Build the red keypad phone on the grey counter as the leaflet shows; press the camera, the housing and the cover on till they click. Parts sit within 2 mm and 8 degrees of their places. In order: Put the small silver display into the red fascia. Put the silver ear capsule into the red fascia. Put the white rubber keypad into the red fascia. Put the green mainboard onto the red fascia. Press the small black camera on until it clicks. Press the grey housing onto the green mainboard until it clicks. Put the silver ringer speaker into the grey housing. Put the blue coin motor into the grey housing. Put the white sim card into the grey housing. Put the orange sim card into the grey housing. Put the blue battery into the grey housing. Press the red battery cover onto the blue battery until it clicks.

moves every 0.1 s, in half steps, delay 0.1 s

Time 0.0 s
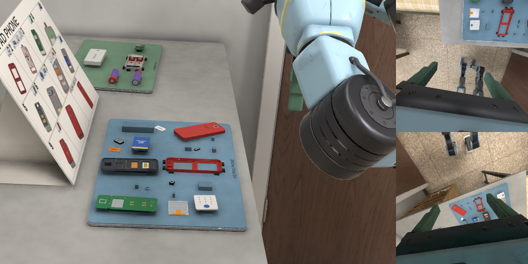C527 R560595555500600499486499401110e563576624 L546602492501600500514500599110e552583424

hold
B503502503
B512509509
B523517518
B533524525
B539529530
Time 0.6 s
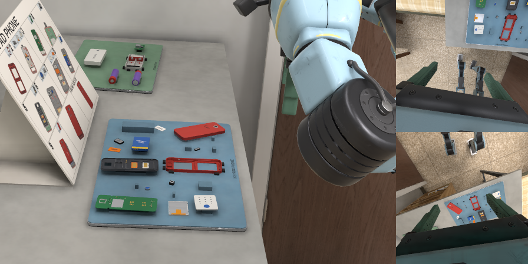C527 R549595546500600499491499400110e548576615 L539602481501600500509500600110e548582414

B541531532
B540530531
B535526527
B527520521
B516512513
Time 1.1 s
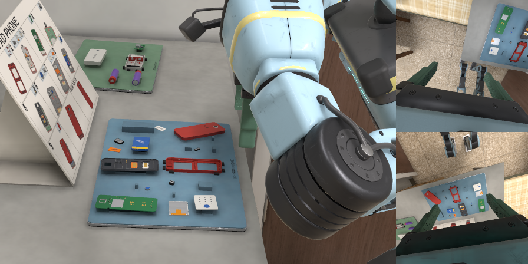C527 R525595522500600499502499400110e518576590 L522602456501600500498500600110e539583391

hold
hold
hold
hold
hold
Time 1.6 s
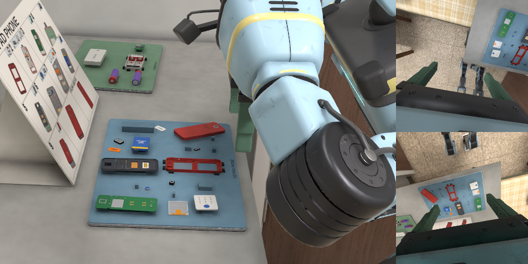C527 R525595521500600499503499400110e516576589 L522602455501600500497500600110e539583389

hold
hold
R500504500500506500460e502496502 L500500496
R496510496500514500460e506488510 L500500486e514492488
R492522494500528500460e513474518 L501500472e529486475
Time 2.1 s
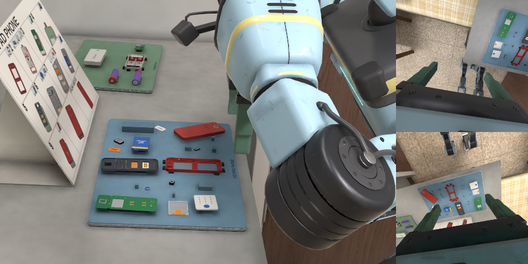C527 R524596520500600499498499400090e517575590 L522602454501600500497500600110e540582388

R492532492500544500468e519462523 L503498460e541486465
R488542488500558500500e521458521 L504500446e553486458
R484550486498570500500e514474512 L502500436e563486456
R483554483498576500500e502496502 L502500434e563490460
R482558485498580500500e496506496 L502500438e555498468
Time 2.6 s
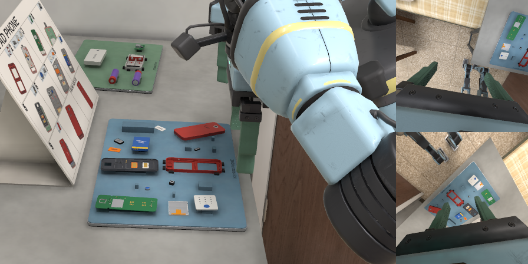C527 R520608517500600499443499418058e520568593 L523602439501600501497500600110e555579377

R483558483500580500500e496504494 L501498452
R483558483500580500500 L501500468
R481556483498582502500e488522488 L501500482
R483558483498582500500e486528490 L500500490
R483558483500580500500e490516486
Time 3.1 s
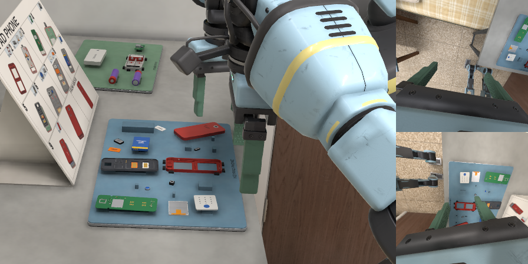C527 R515624512500600498402499482058e518572590 L523602431501600501497499600110e561580373

R483558483500580500500e493510482
R483558483500580500500
R481558483500582500500
R481558483500582500500
R482558485498582502500
